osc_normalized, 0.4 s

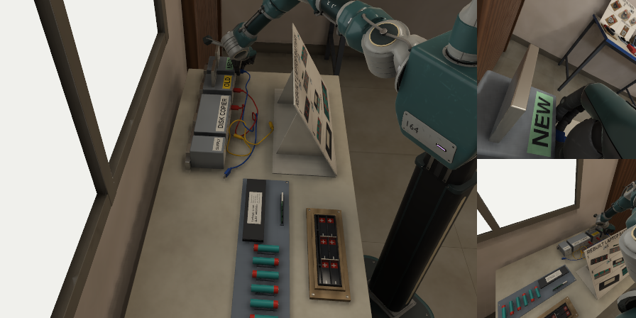R 41 -785 48, -4 -13 -99, -79 -60 11, 11, tips 10 33 123, 23 58 125, 6 61 125, -10 43 56, -22 42 51. Base. Camera 826 386 1012, -39 -58 -71, -83 55 1

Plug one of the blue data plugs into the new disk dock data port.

[-0.017, 0.010, -0.002, 0.000, 0.005, 0.097, 1.00, -0.019, 0.005, 0.000, 0.000, 0.000, 0.000, 0.002, 0.013, 0.006, 0.000, 0.000, 0.000, 0.000, 0.000, 0.000, 0.000, 0.001, -0.002]
